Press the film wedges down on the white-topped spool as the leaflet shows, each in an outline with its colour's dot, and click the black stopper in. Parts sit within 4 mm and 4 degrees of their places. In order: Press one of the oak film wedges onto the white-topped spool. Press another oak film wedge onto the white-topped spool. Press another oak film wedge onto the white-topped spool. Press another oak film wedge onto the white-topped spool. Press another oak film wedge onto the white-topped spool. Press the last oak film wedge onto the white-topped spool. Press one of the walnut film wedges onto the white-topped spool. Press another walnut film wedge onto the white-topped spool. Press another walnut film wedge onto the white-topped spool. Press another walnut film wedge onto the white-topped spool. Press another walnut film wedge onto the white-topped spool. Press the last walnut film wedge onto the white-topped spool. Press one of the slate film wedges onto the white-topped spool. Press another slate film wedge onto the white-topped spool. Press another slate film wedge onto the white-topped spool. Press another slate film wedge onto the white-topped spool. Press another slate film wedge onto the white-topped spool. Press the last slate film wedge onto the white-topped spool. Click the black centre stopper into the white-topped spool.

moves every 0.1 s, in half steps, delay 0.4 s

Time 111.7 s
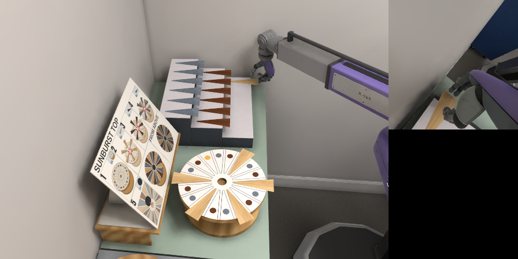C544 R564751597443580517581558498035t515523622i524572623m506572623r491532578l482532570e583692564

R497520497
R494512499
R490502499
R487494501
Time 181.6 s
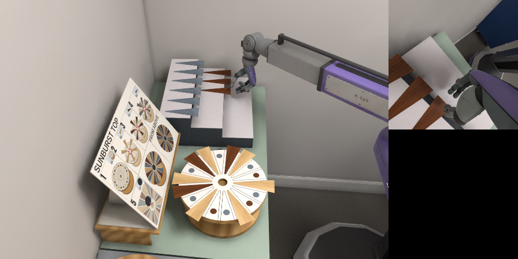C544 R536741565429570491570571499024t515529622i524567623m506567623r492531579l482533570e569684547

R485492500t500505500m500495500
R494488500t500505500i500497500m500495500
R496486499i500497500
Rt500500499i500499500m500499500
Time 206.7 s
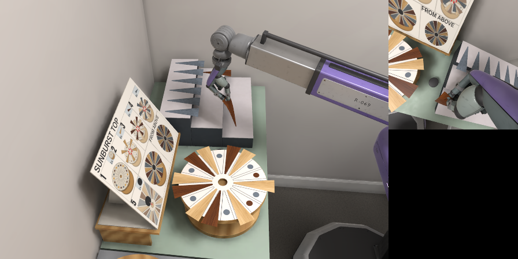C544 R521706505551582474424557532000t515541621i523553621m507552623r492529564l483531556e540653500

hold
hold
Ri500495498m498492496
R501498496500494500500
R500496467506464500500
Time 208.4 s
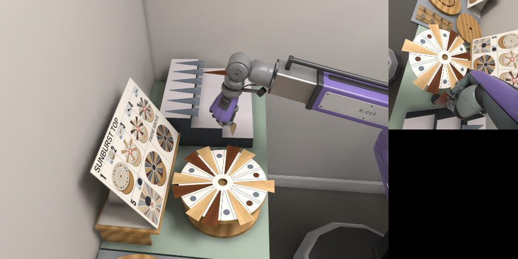C544 R523704471514585551445549433000t515541621i524553620m506552623r492529564l483531556e551652462

R507496399495396478500
R507500399499408481500
R507504401502424484500
R507512417503456486500
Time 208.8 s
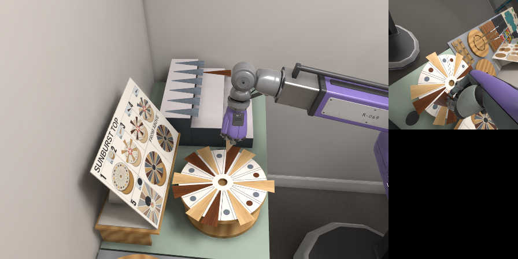C544 R523704451481587545507547412000t515541621i524553620m506552623r492529564l483531556e553652451

R509520432505484487500
R516528453506498491500
R523534465503500495500
R528532470
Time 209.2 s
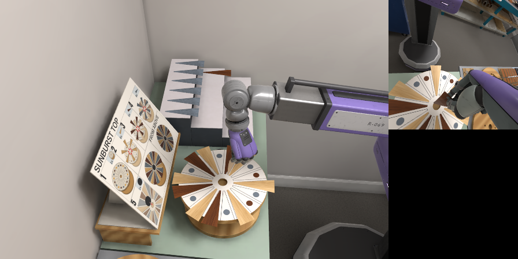C544 R524704430469590530560543433000t515541621i524553620m506552623r492529564l483531556e546651434

R530532471t501512495i498494498
R530532471
R527530474
R521524481
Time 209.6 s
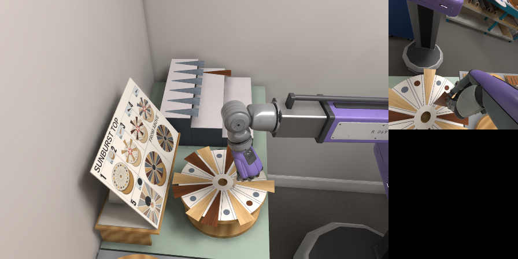C544 R528710421473591532565542437000t515541621i524553620m506552623r492529564l483531556e545656423

R515514489
R507506496
hold
hold
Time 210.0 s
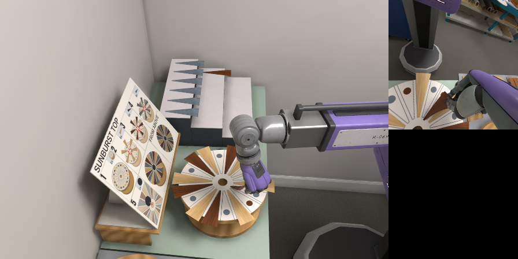C544 R533717415473591532565542437000t515541621i523553621m506552623r492529564l483531556e550662418

hold
R502498500
R504500501
R510510494497496503500
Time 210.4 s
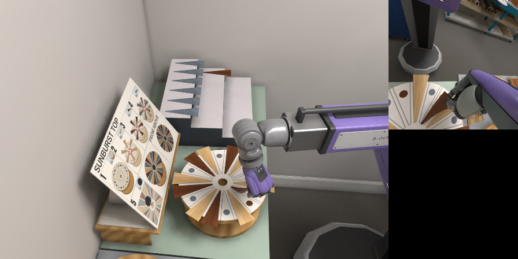C544 R534718414473591532565542436000t515541621i523553621m506552623r492529564l483531556e552664417

R516520487497492505500
R519526484
R516526487
R513528491
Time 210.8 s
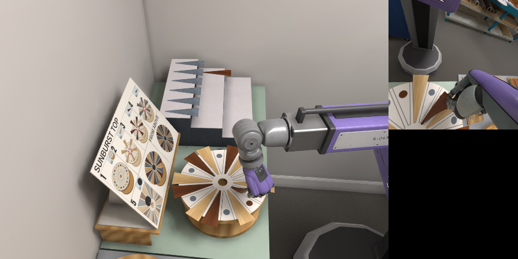C544 R535719413473591532565542437000t515541621i523553621m506552623r492529564l483531556e552664416

R510532492
R508534494
R508534494
R508536494
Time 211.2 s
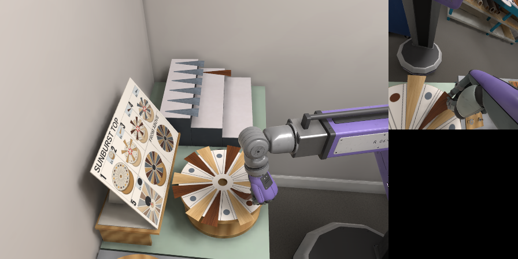C544 R537724410470590530566543438000t515541621i523553621m506552623r492529564l483531556e556668415

R510532494t501508497i499495498m500494497
R507520498t500503499i500498499m500498499r500500499
Rt500499500i500501500m500501500r500499500
Rr499500500
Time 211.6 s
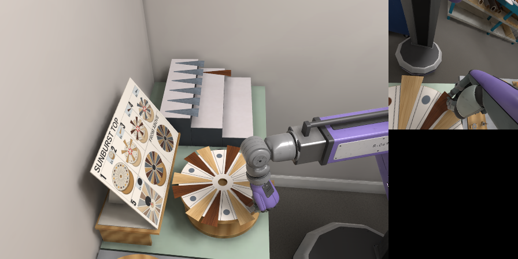C544 R539731408470591530566543438000t515541621i523553621m506552623r492529564l483531556e558674413

Rm500501500r500501500
Rt500499500i500501501m500501500r500501500
Rt500497500i500503501m500504500
Rt500493500i500507502m500511500r500500503l500500502
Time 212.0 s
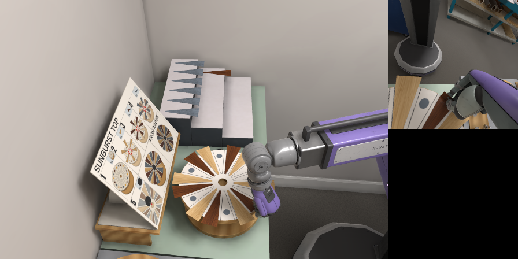C544 R540735408470591530566542438000t515540622i524554621m506552623r492529564l483531556e559677412

Rt500490500i500509501m500515499r499500503l500500508
Ri500508501m500515499r499499507l500500510
Rt500496500i500507500m500505500r499499507l500500505
Ri500505500m500499501r500500505l500500505
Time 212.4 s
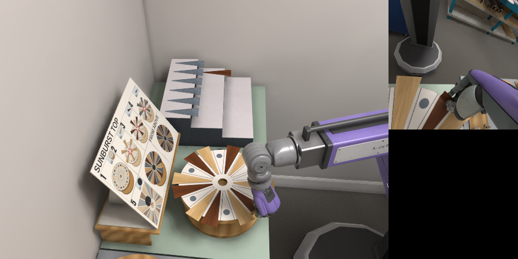C544 R540735408470591530566542438003t515538622i524557622m506555623r492529565l483531556e559677412

R501502502r500501503l500500505
R502516500i501500500m500498500
R502530499i500498500r500501502
R502526499r500501501l500501502
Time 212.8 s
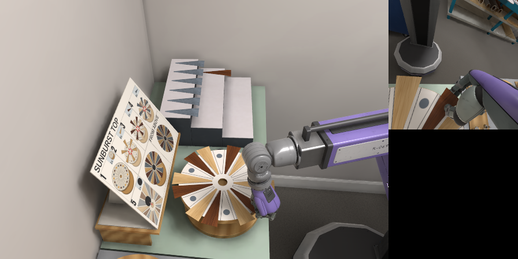C544 R540735408470591530566542438024t515529622i523566623m506569622r492529573l482531564e559677412

R504510499r500501501
R513496491498502501500i500499500
R521484481498506500500l500501501
R519462482
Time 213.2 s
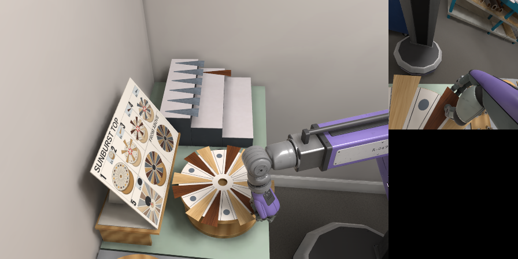C544 R540739407470591530566542438023t515529622i524567623m506567623r492530577l482531569e559680412

R510442494
R499440506
R490448516
R473466534
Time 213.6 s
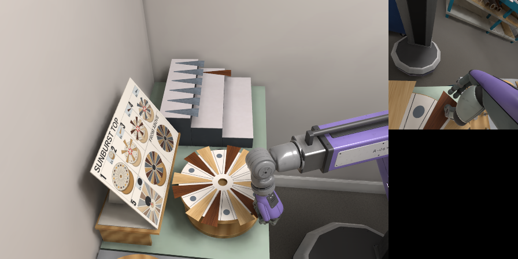C544 R543738405470591530565542436023t515529622i524566623m506567623r492531578l482532570e561680411

R455484555500502502500
R439504569500506502500
R430518579500510500500
R434526580
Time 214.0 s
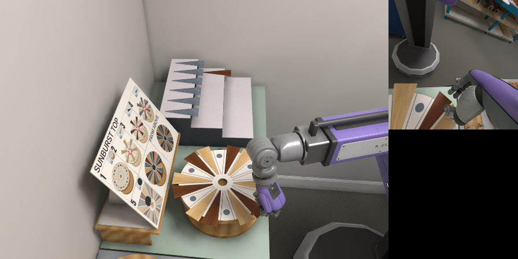C544 R542727406471591530564542436022t515529622i524566623m506567623r492531578l482532570e561671411

R443532576
R464536559
R479536540
R495524521
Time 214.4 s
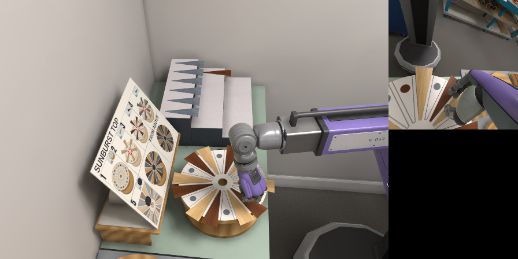C544 R529728420472591531562542433022t515529622i524566623m506567623r492531578l482532570e550671421

R501506504
R515492483
R528484464i501502500m501501501
R527494468
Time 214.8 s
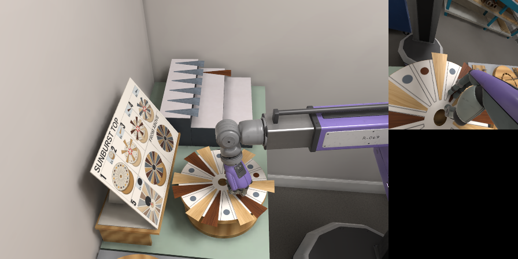C544 R522735430472591531561541433021t515529622i523565623m506566622r492531578l482532570e542677431

R514510487
R502514499
R502504499
R511492482
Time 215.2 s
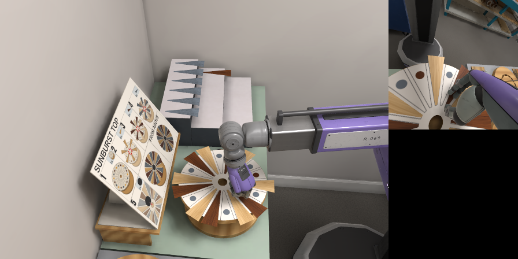C544 R525734426472591531561542433022t515529622i524566623m506566623r492531578l482532570e544677429

R521484466i499502501m500503501
R520492470
R511510488
R502514499
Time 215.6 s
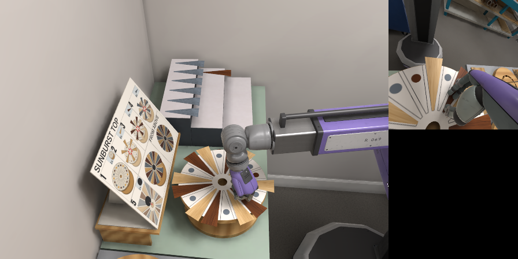C544 R526735425472591531561542433020t515529622i524564622m507564622r492531578l482532570e546678427

R502504499i501500500
R511494488i501502500m500501500
R522484477
R521494481
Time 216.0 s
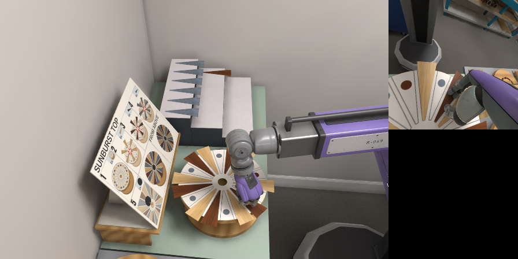C544 R529735419472591531561542433021t515529622i523565623m506565623r492531578l482532570e549677423

R513510491
R504514501
R500506502
hold
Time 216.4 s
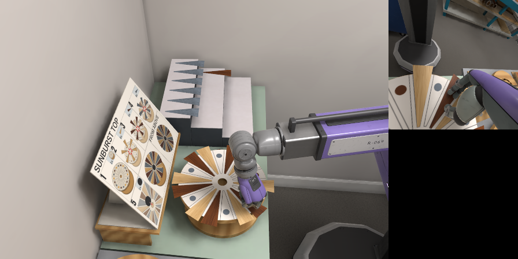C544 R532734416472591531561542433022t515529622i524566623m506566623r492531578l482532570e551677421

hold
R499492504i500503500
R499478504
R499464504
R501458502i500499500
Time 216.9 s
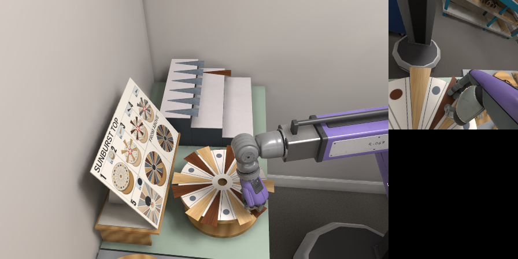C544 R533735415472591531561542433021t515529622i524564623m506565622r492531578l482532570e552678419

R501466502i500499500
R501476502
R501488502
hold
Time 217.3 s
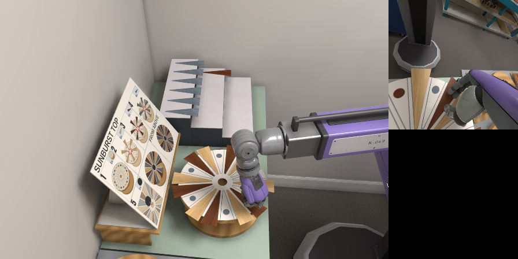C544 R533731416472591531561542433022t515529622i524567623m506566623r492531578l482532570e552675420

hold
hold
hold
hold
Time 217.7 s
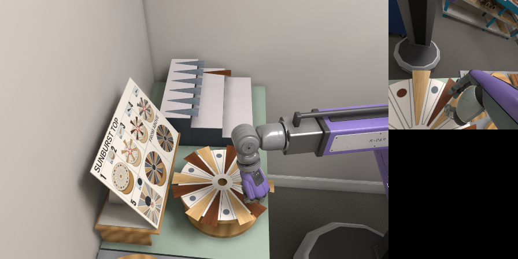C544 R533727416472591531561542433022t515529622i524566623m506566623r492531578l482532570e552671420

R500498502
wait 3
B503497500
B509487500
B516477500
B519474500
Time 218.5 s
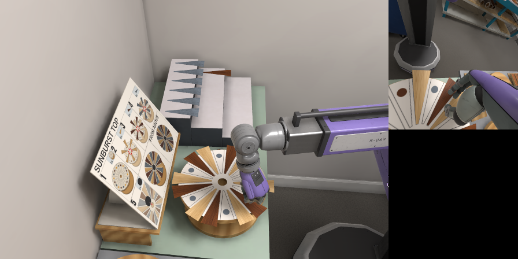C544 R533727416472591531561542433022t515529622i524566623m506566623r492531578l482532570e552670420

R499500504 B515480500
hold
hold
hold
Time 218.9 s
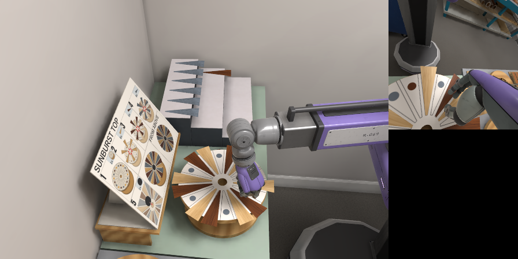C544 R529726423472591531561542433022t515529622i524566623m506566623r492531578l482532570e549670426

hold
hold
hold
hold
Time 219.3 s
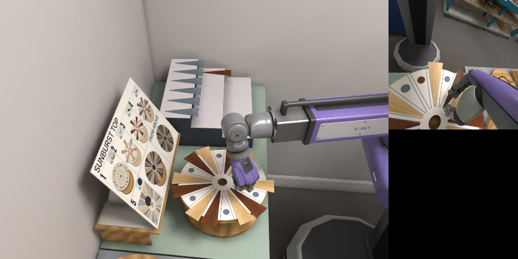C544 R527727427472591531561542433022t515529622i524566623m506566623r492531578l482532570e546670431

R501500535500506500500t500499500i500501500m500501500
R503500571500516500500t500495500i500505500m500505500
R501500601500550500500t500492500i500508500m500508500
R498502613501582502500t500492500i500507500m500507500
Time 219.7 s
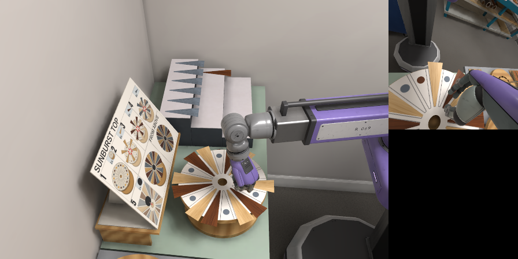C544 R527727427472591531561542433022t515529622i524566623m506566623r492531578l482532570e546670431

R497502617503602505500
R498502613502608507500m500502500
R498502607502610507500
R496502604503608503500
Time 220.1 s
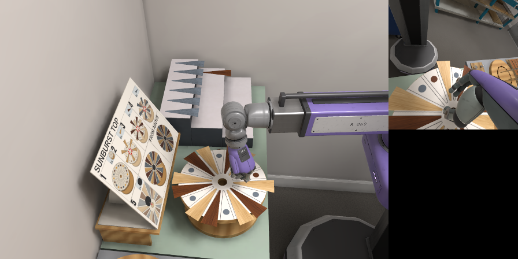C544 R527727442480591537545542421034t515523622i524572623m506572623r492531578l482532570e546671441

R494502604503608497500
R495502602500608492500
R495502600496608491500
R497502600496606493500
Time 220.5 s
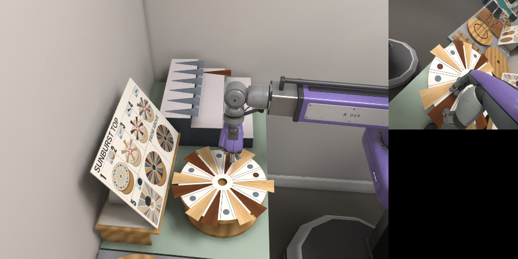C544 R527728464507590543478543412040t515520622i524575623m507575623r492531578l482532570e550671461

R500502599497608495500
R501504599499608496500
R504504596499606496500
R504502596499606498500
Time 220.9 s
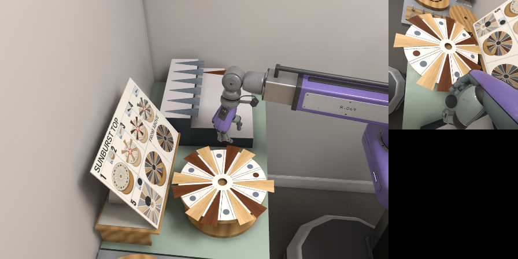C544 R527728483539589523427545449040t515520622i524575623m507575623r492531578l482532570e549672479

R506502597500608498500
R509504595499608498500
R511504596498608500500
R511502594498606500500
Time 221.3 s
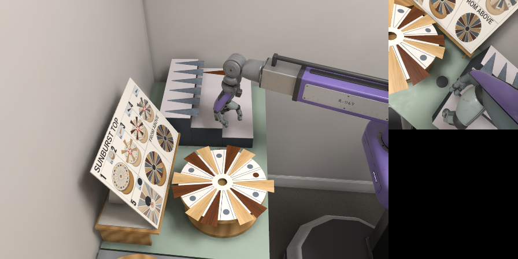C544 R527729502546588488413548511040t515520622i524575623m507575623r492531578l482532570e551673496

R512502592498606500500
R512504590498608500500
R512504590500608500500
R514504590500606502500
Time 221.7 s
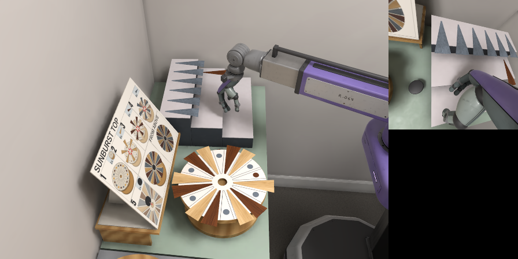C544 R528730520526587457444550566040t515520622i524575623m507575623r492531578l482532570e554673510

R514504590500608502500
R512506590500608502500
R512506592500608502500
R512506592500606502500
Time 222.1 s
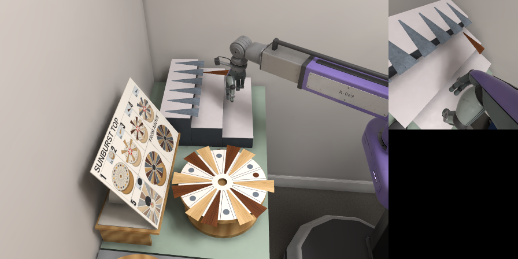C544 R529731538489586449503551586040t515520622i524575623m507575623r492531578l482532570e557674522

R510506591501602502500
R508508591501596502500
R507508586501586502500
R505508584501576502500
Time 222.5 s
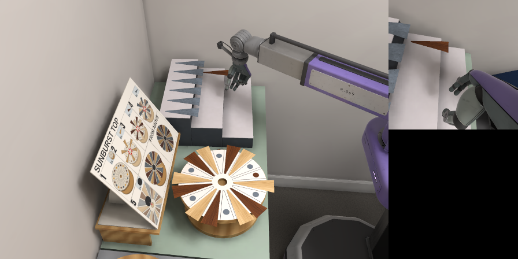C544 R530732557456585470559553561040t515520622i524575623m507575623r492531578l482532570e557675534

R506508590502552500500
R506510597502530500500
R506512588
R505514567
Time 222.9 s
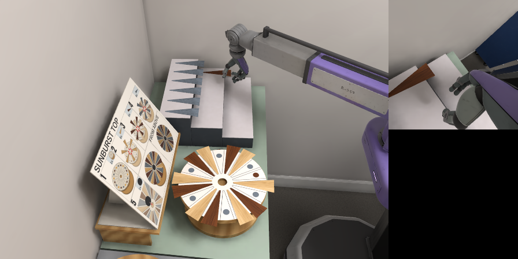C544 R531734576445584502583554514040t515520622i524575623m507575623r492531578l482532570e554677548

R506512543
R505508522
hold
R502500500
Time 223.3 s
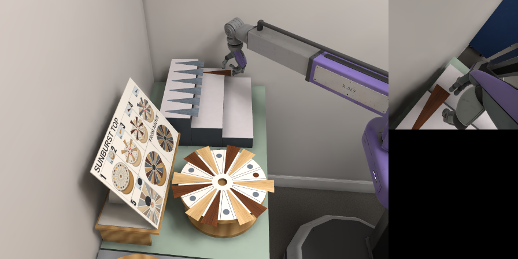C544 R532736595447583513584554498040t515520622i524575623m507575623r492531578l482532570e552679565

R502500499500502500500
hold
hold
hold
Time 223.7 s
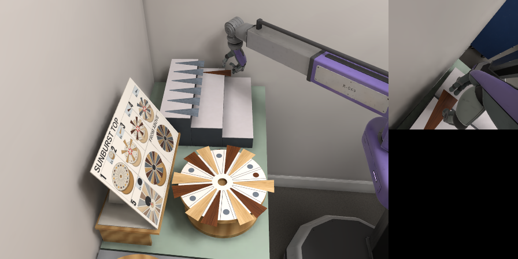C544 R532738599446583513584554498040t515520622i524575623m507575623r492531578l482532570e552681570

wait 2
R501496496
hold
R501498496
hold
R500498498
hold
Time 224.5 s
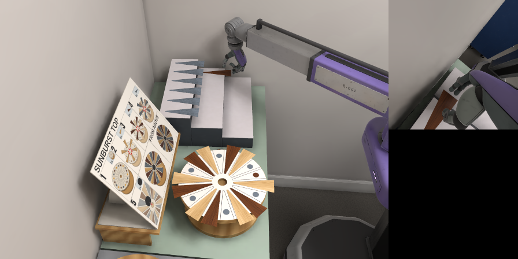C544 R533738599447583514584554497040t515520622i524575623m507575623r492531578l482532570e552681570

R500504500
R500518500
R498526501
R498522500
R494514499
R492506500
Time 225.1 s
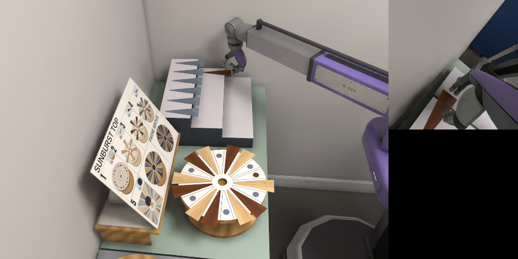C544 R532739599447583514584554497040t515520622i524575623m507575623r492531578l482532570e552681570

R489498501
R490492499500498500500
R490488498t500502500m500499500
R492486498t501506499i500498500m500497499r500500498l501500499
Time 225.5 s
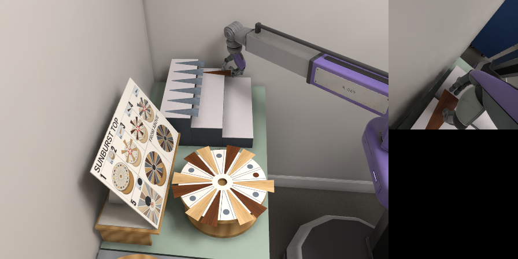C544 R532743599447583514584554497040t515520622i524575623m507575623r492531578l482532570e551685570

R496486499t500501500i500499500m500499500r499500500l500500501
R502492500t500502500i500497500m500497500
R504496499t500502500i500499500m500499500r500500499l500500501
R506498500t500500501r500501500
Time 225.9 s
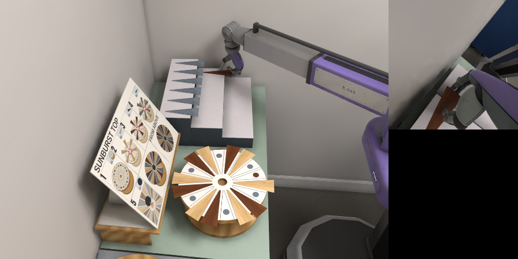C544 R529743599447584513584554498040t515520622i524575623m507575623r492531578l482532570e549685571

R507498498t500502500i500497500m500497500
R507498498t500504500i500496500m500496500
R507498498i500496500m500496500
Rt500504500i500496500m500496500r500499500
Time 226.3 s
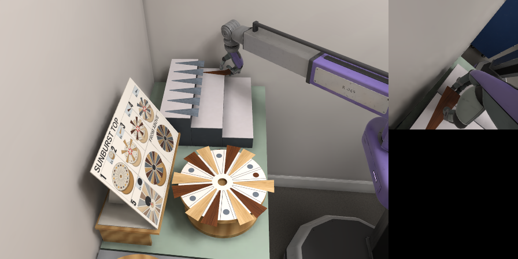C544 R529741599447584513584554498034t515524621i524572623m506572623r491531578l481532570e549683571

R504498499t500503500i500496500m500496500
R506498500t499503500i500496500m500496500
Rt499504500i500496500m500496500
Rt500504500i500496499m500496500
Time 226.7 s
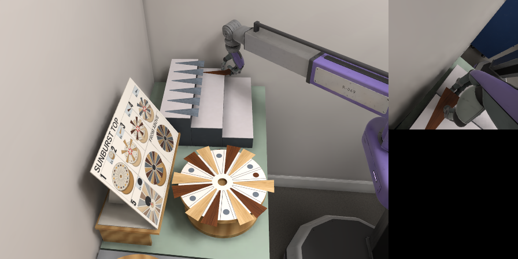C544 R530741599447583513584554498027t515527622i524569623m506569623r491532578l481532570e550683570

Rt500504500i500496499m500496500
Rt500504500i500497499m500496500
Rt500504500i500499500m500496500
Rt500504500m500496500
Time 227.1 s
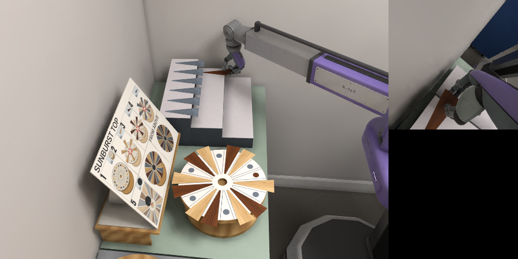C544 R531741599447583513584554498018t515531622i524564623m506564623r491531579l481532570e550683570

Rt500504500m500496500
Rt500504500m500496500
Rt500504500m500496500
Rt500504500m500496500
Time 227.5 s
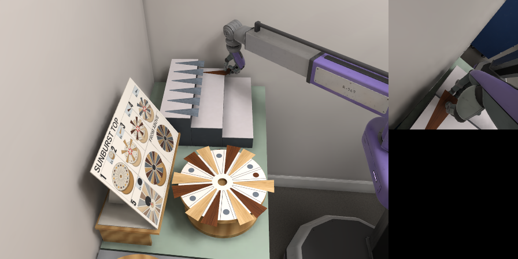C544 R531741599447584513584554498009t515536622i524560622m506558623r491531579l481532570e550683570

Rt500499500
Rm500499500
R500500498
Rt500503499i500503501m500498499r500500499
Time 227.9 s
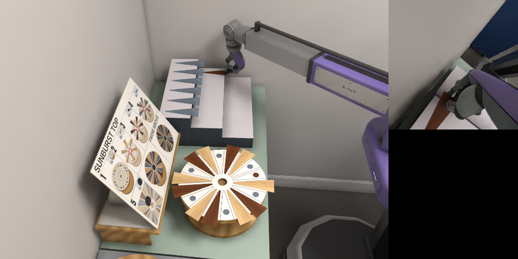C544 R531741599447584513584554498002t515540622i524560622m506554623r491531579l481532570e550683570

Rt501509497i499500500m499495498r500500497l501500499
Rt501514494i499497499m499493496r500499496l502499496
Rt501515494i499495499m499491496r500499496
Rm499490495r500499496l502500496
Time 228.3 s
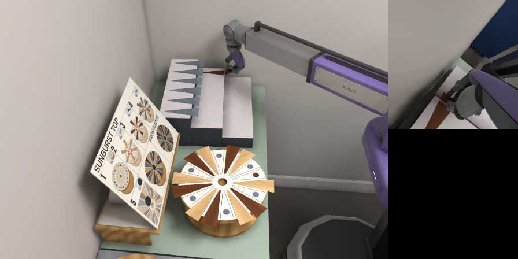C544 R531741599447584513584554498003t515539622i524560622m507552623r491531579l481532570e550683570

Rt501512495r500499496l502500496
Rt501512495i500498499m498488494r500499496l501499496
Rr500499496l501499496
R500496498i500498499m500487494r500499496l501499496
